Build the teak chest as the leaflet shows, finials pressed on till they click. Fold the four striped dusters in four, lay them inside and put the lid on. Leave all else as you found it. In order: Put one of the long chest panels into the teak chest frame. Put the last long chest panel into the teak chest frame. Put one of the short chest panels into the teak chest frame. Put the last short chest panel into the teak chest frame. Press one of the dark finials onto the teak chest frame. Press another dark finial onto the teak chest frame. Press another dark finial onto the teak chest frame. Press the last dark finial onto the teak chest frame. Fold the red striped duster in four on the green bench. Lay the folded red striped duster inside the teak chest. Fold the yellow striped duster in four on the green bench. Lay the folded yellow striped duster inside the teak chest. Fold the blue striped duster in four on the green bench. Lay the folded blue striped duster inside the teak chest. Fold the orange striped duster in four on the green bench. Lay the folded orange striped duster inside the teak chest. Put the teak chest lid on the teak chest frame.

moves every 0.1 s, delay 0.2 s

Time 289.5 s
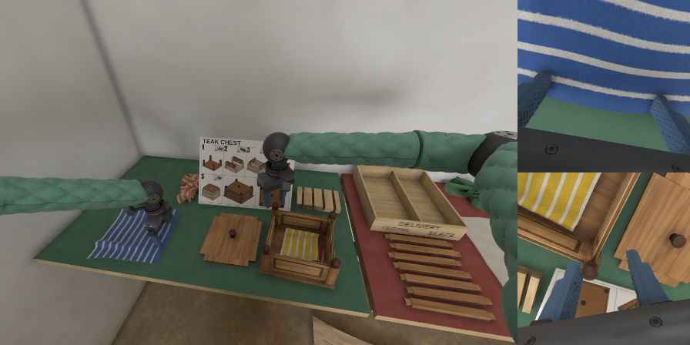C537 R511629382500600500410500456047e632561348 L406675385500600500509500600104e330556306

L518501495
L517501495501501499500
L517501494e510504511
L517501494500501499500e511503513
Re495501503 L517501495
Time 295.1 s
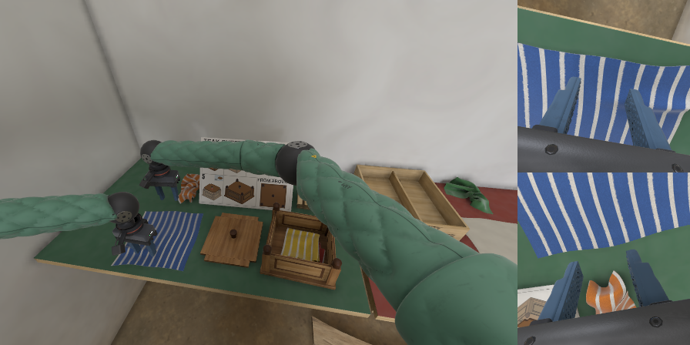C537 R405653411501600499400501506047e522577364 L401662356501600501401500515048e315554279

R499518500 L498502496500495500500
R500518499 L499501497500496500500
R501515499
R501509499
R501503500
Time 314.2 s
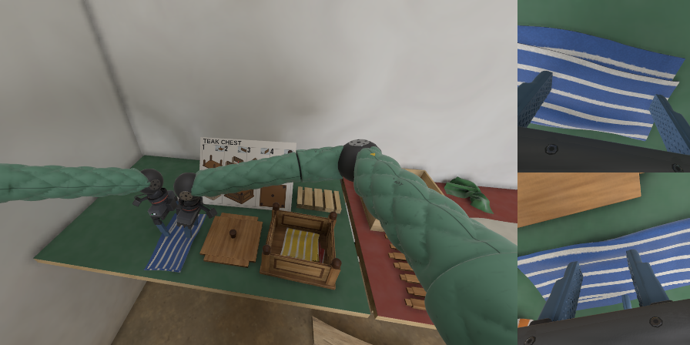C537 R436659377486599502484500401047e567577368 L413670392518598497516500599102e333552308

R503499499 L501506499
L501504499
L501503499
R501498499 L501503499
hold
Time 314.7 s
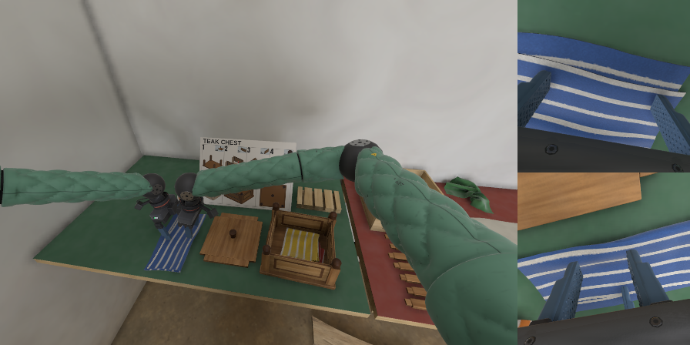C537 R436660377486599502484500401047e567577368 L413673392517598497516500599105e334554309

L501500499500500500497
L501500499500500500496
L501500499500500500508
hold
L501500498500500500503
hold
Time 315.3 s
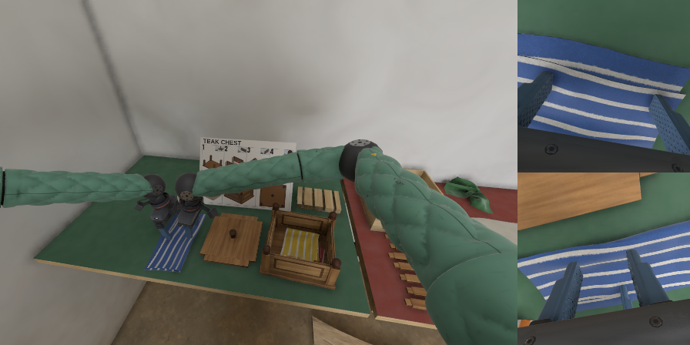C537 R436659377486599502483500401047e567577369 L413674392517598497516500599103e334555309

hold
L500500498
L499500498500499500500
L499500497500498500500
L498500497
L498500497500499500500
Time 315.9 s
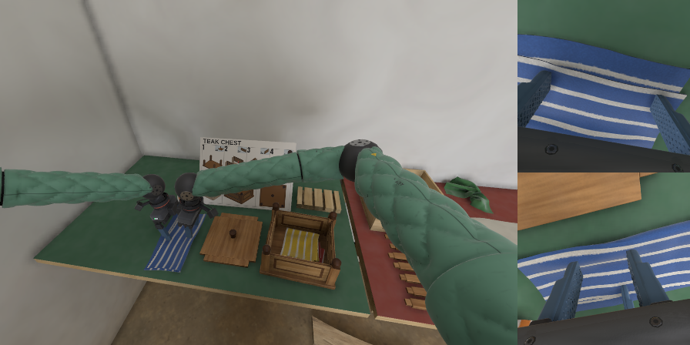C537 R436659377486599502483500401047e567577368 L413674392518598498515500599104e333555309

L498500497500498500500
L498500497
L498500498500499501500e505502506
L498500498500498501500
L498500498
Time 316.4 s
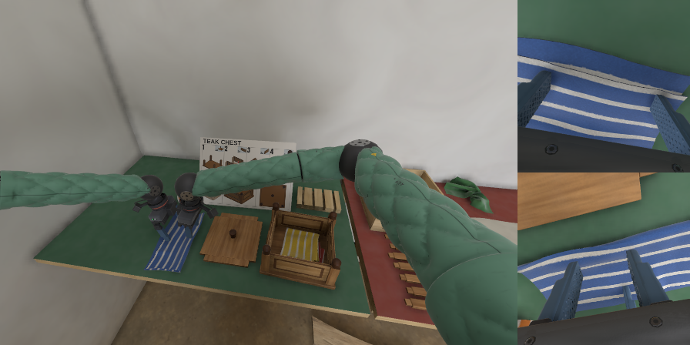C537 R436659377486599502483500401047e567577369 L412674391518598498512500599104e333554308

L497500497500499500500
L497500497500498500500
hold
L498500498500499500500
L498500498500499500500
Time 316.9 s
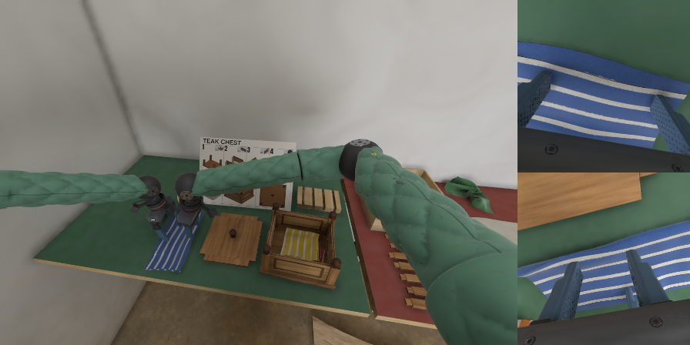C537 R436659377486599502483500401047e567576369 L410674391518598499509500600104e332554307

L498499497500498501500
L498498497
L498496498
L499492499
L501489499500499500497
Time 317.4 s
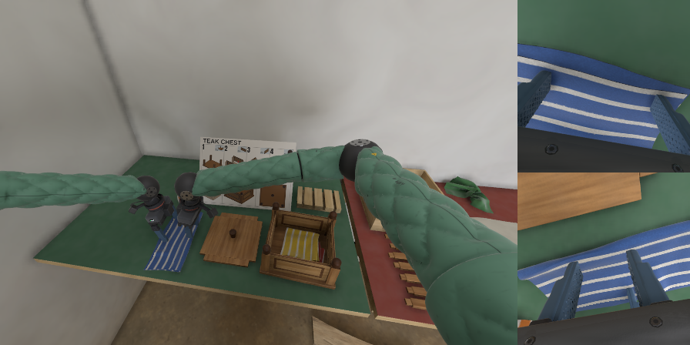C537 R436659377486599502483500401047e567576368 L409674390518598499507500600104e331553305

L501488498500500500497
L500488496
L499487492500502500480
L497487487500503500460e497497497
L495486484500504500476e495496493
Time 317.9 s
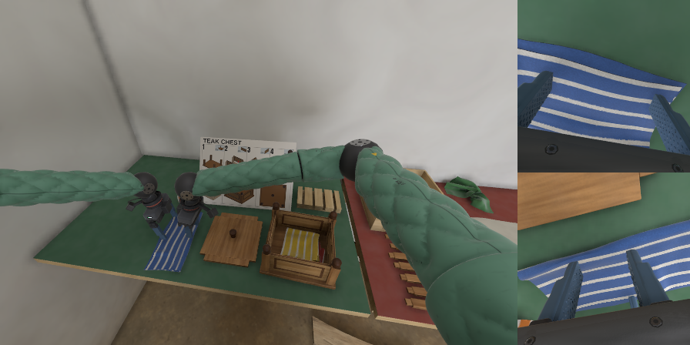C537 R436659377486599502483500401047e567576368 L409668389518598499507500600091e329551303

L495485483500504500486e495496493
L496488486500503500500
L498492491500502500500
L499496495
hold
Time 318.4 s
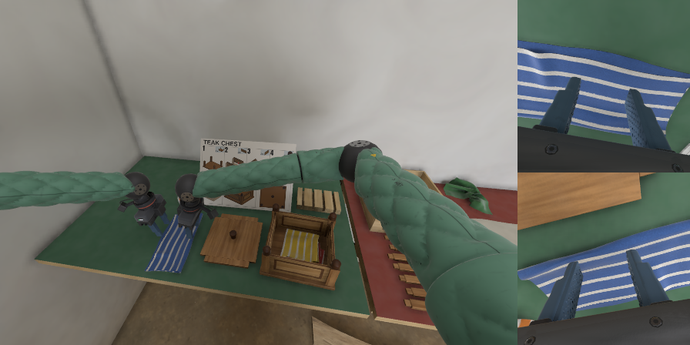C537 R436661377486599502483500401047e567578369 L406664382518598498514500599047e325549297

hold
hold
R501502499501499500500 L501501498
R500507499501498500500 L500506497
R499514499500497500500 L499511497500499501500
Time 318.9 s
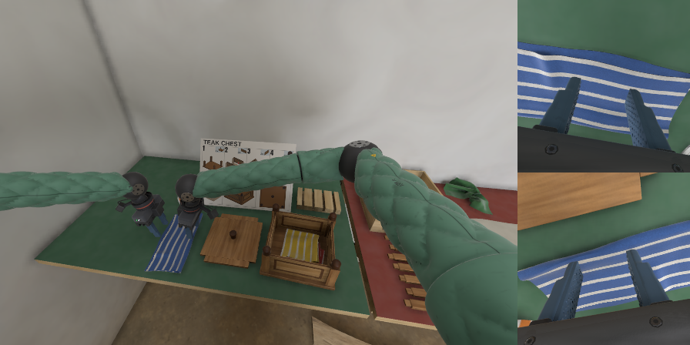C537 R437661377486599502484500401047e567577368 L406664381518598498514500599047e324549296

R498519499500496500500 L498515496
R498519499500495500500 L499515496500499500500
R498517499501496500500 L499512497500499500500
R499512499501498500500 L499508498
R500507499500499500500 L500506498
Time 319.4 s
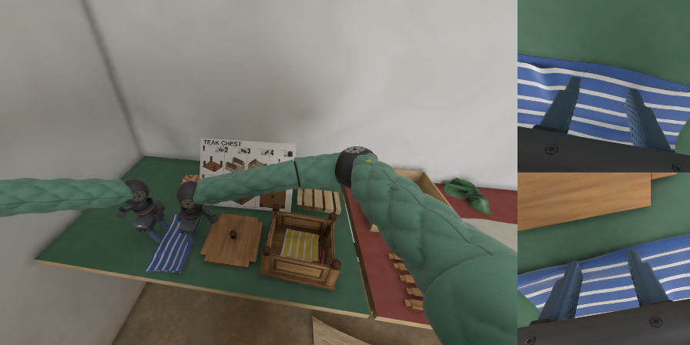C537 R435669377486599501490500401047e565582368 L405670380517598498513500599047e325552297

R501505499 L501504498e505504507
R501505499 L502503499
R501505499 L501503500
R502507499 L501505499
hold
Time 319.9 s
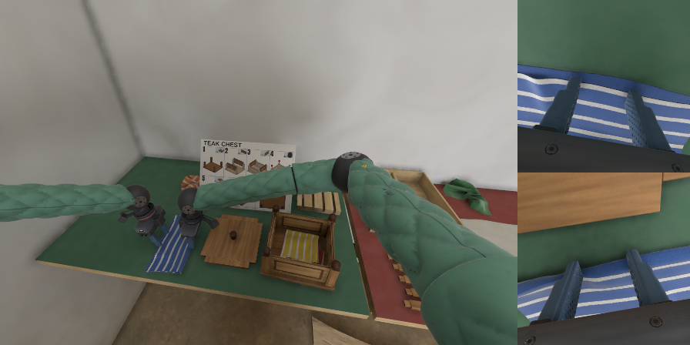C537 R435676378486599502492501400047e564586367 L405676380517598498513500599047e325556298

hold
hold
hold
hold
R501499499500500500490 L501500499500499500490
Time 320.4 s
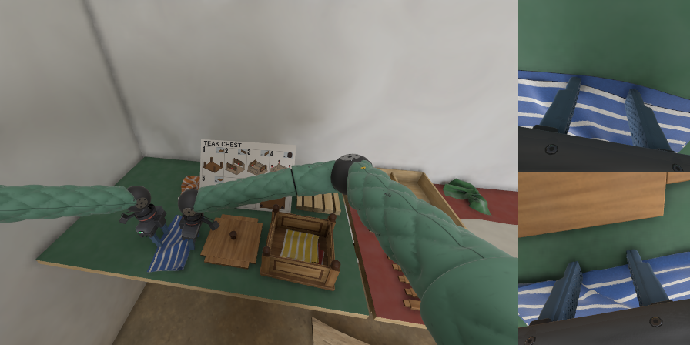C537 R435677378486599501492500400047e564587367 L404677380517598498513500599047e326556298

L501500499500499500490
L501500499500500500490
R501499499501500500504 L500500498500500501503
hold
L501500499500500500500
R501499499500500500490 L501500499500500500492
